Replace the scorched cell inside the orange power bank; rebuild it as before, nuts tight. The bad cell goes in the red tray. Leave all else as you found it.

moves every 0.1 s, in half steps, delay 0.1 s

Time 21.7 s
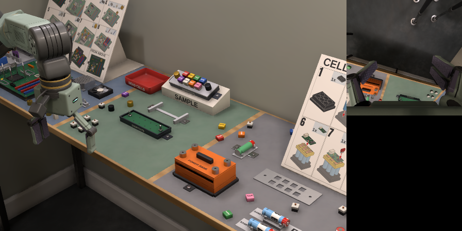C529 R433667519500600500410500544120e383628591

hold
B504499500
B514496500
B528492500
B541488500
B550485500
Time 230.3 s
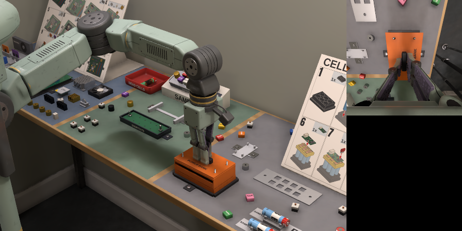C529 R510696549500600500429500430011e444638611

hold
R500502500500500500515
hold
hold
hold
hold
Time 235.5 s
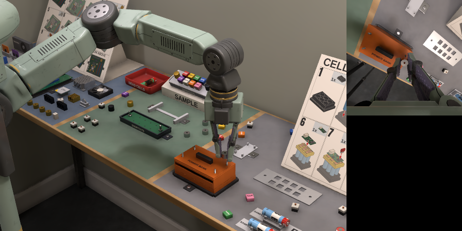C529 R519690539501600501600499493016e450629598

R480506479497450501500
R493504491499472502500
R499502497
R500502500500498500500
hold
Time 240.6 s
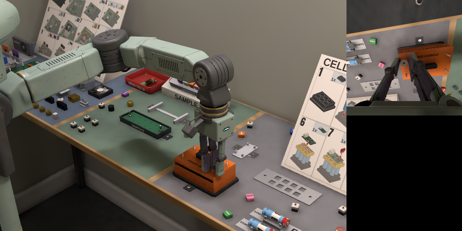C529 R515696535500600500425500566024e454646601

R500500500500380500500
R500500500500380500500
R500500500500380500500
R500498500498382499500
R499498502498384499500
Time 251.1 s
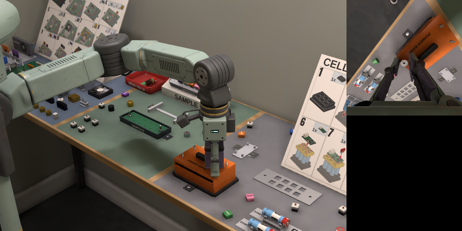C529 R515696535500600500482500598024e454649601

R502500501500380500500
R500500500500382500500
R500500500500378500500
R500500500500382500500
R501500503500384500500e497496503
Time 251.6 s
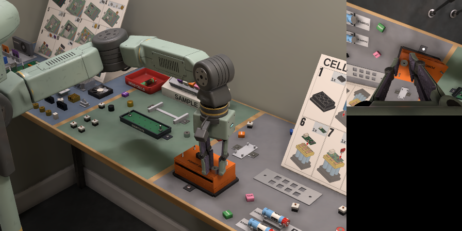C529 R515696535500600500404500526024e454646601

R500500500500382500500
R500500500500380500500
R500498500500382500500
R500500500500380500500
R500500500500380500500
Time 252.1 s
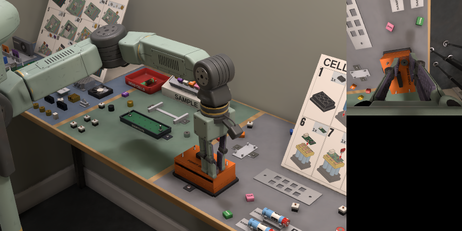C529 R515696535500600500434500425024e453643601

R500500500500382500500
R497500501500384500500
R497500501500382500500e498488499
R500500500500382500500
R500500500500380500500
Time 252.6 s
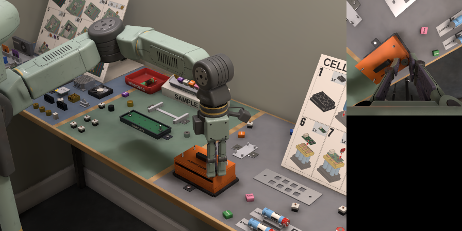C529 R515696536500600500538500408024e452639601

R500500500500380500500
R500498500500380500500
R500500500500380500500
R501500498500382500500
R501500498500390500484
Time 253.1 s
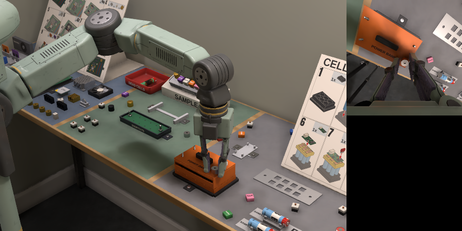C529 R515696535500600500600500495024e451632599

R500500500500430500500
R500500500500472500500
hold
hold
hold
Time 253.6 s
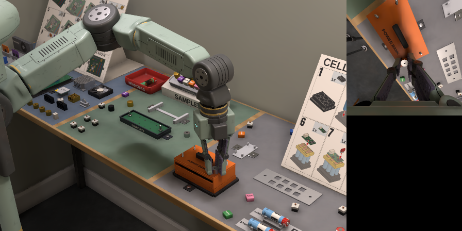C529 R515696535500600500596500527016e450630599

hold
R500500500500550500500e505518504
R500500500500600500500
R500500500500618500500
R500500500500620500500
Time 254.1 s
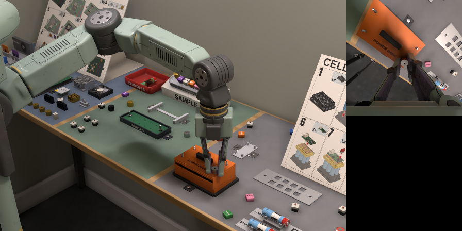C529 R515696535500600500595500469016e451634600

R500500500500622500500
R498500499499620502500
R498500499499620502500
R498500499500620500500
R498500499500620500500
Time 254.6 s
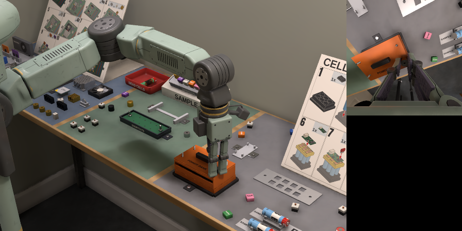C529 R515697535500600500514500401016e452639601

R498500499500622500500
R498500499499622502500
R498500499499620502500
R497500501500620500500
R497500501500622500500e504520500
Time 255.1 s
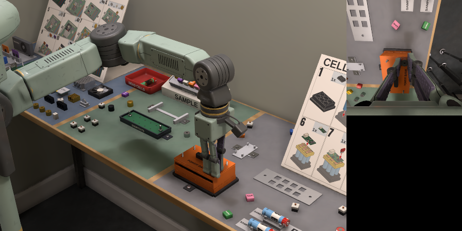C529 R515696535501600500416500446016e453644601

R497500501502620501500
R498500499502618501500
R499500502502618501500
R499500502502618501500
R499500502500618500500
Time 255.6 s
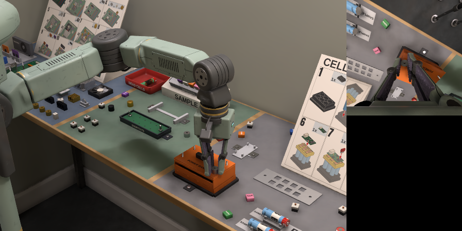C529 R515697535500600500415500552016e454647601

R499500502500620500500
R499500502502620501500
R499500502502620501500
R499498502500620500500
R499500502500612500510
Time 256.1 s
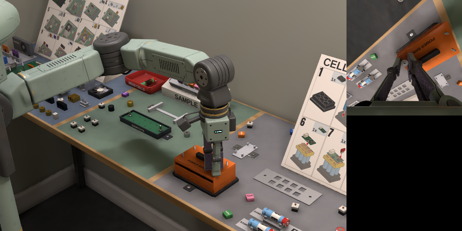C529 R515697535500600500511500599016e454649601

R498500499500566500508e503510499
R498500499500516500500
R500500500500452500500
R502500501500404500500
R502500501500386500500
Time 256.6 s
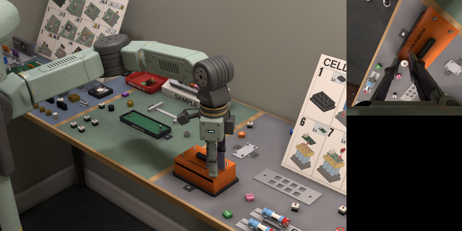C529 R515697535500600500503500600024e454650601

R500500500500382500500
R500500500500382500500
R500500500500380500500e501496498
R500500500500380500500
R500500500500382500500
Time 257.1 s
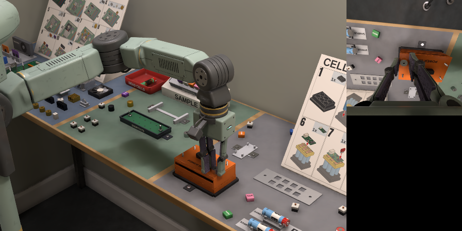C529 R515697535500600500412500547024e454648601

R500498500500382500500
R500500500500382500500
R500500500500380500500
R500500500500382500500
R499500502500382500500
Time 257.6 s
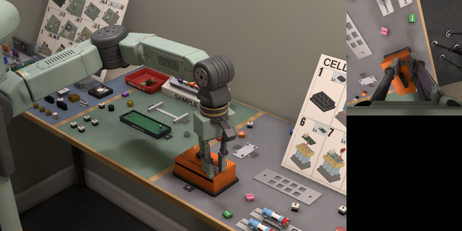C529 R515697535500600500419500441024e453644601

R499500502500382500500
R500500500498382499500e497492501
R500500500500384500500
R500500500500382500500
R500498500500380500500
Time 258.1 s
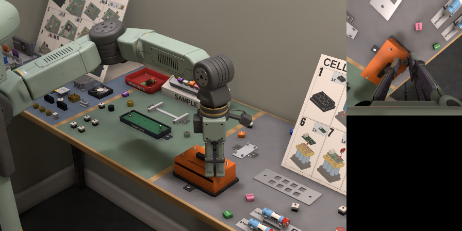C529 R515697536500600500517500401024e452640601

R498500499500382500500
R500500500500380500500
R501500498500380500500
R500500500500384500500e497484497
R500500500500382500500
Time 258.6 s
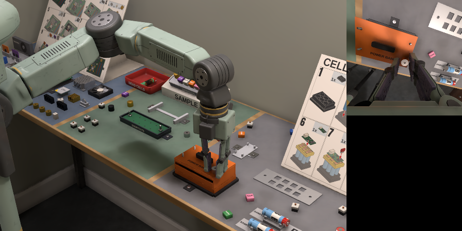C529 R515697535500600500596500472024e451634600

R500500500500390500484
R498500499500428500500
R498500499500480500500
R500500500500544500500
R499500502500594500500
